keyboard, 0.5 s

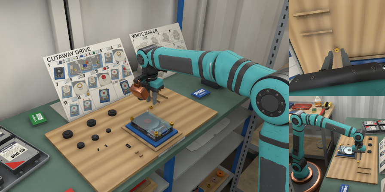R 40 585 957, 7 100 6, 77 -2 -64, 25. Base. Camera 647, 1 51 86, 100 -1 0

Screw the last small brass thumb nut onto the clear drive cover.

> d1 f6 k2 q1 j2
